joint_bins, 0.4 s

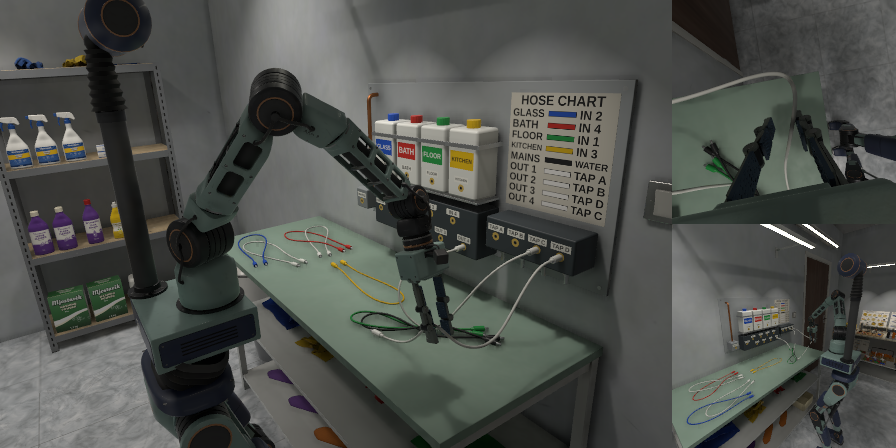R joints 65 36 43 113 -60 45 101, 421 -317 157, 3 -31 -95, -100 -9 0, 36. Torso joints 400. Base. Camera -195 -960 700, 48 82 -32, 85 -52 -6

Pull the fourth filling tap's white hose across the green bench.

134 110 143 129 149 139 116 43 128 128 128 128
